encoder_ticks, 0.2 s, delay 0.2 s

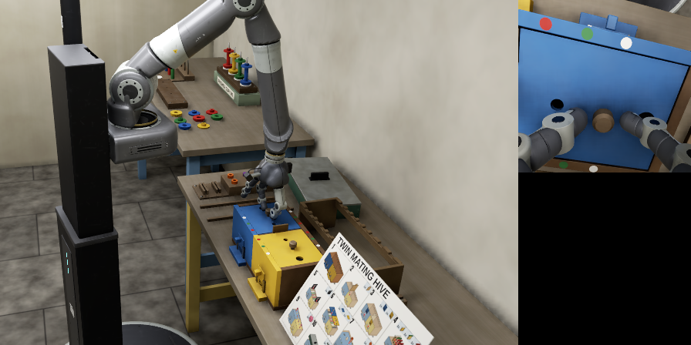R joints 29 43 3 125 -2 15 -122, 430 -166 162, 0 5 -100, 0 100 5, 32, tips 0 -30 175, 30 108 170, 0 26 178, -30 109 170. Torso joints 931. Base. Camera -470 -1529 1083, 48 76 -44, 86 -50 6
2378,2533,2085,3476,2024,2222,658,32,0,-30,175,30,108,170,0,26,178,-30,109,170,931,0,0,2048

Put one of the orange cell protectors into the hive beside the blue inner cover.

2378,2518,2086,3481,2021,2233,657,34,0,-30,175,30,123,158,0,27,178,-30,124,158,931,0,0,2048
